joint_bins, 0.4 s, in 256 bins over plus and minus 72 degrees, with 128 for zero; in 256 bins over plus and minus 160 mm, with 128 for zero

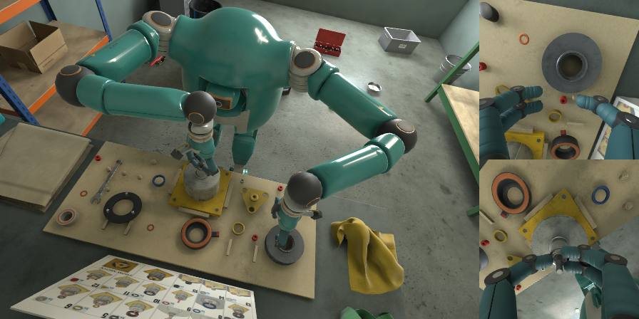R joints 107 38 -66 110 -86 96 39, 391 7 153, 0 0 -100, -56 -83 0, 11, tips 0 -17 130, 12 10 131, -12 13 131. L joints 88 75 -65 106 -89 87 58, 488 268 93, 0 0 -100, 99 11 0, 45, tips 0 32 130, 12 -30 130, -12 -30 130. Torso joints 430. Base. Camera 774 139 766, -59 -4 -81, -23 97 12

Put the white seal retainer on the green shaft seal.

128 128 128 128 128 128 128 34 128 121 131 128 134 129 128 134 129 128 128 128 128 128 128 128 91 128 128 128 128 128 128 128 128 128 128 128 128 128
